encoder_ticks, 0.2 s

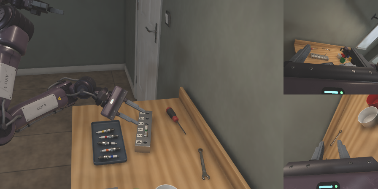R joints -48 24 11 133 66 -48 -115, 284 -540 1110, 37 -81 -45, -73 4 -68, 36. L joints 30 53 -18 113 -49 32 -94, 487 77 1343, 15 -99 -7, -89 -17 43, 110. Torso joints 915. Camera -401 -988 1673, 73 47 -50, 55 -83 3
1505,2319,2169,3563,2796,1507,738,36,2391,2653,1841,3329,1494,2415,976,110,915

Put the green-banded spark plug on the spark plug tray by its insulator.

1495,2386,2117,3540,2782,1499,560,36,2391,2653,1841,3329,1494,2415,977,110,915
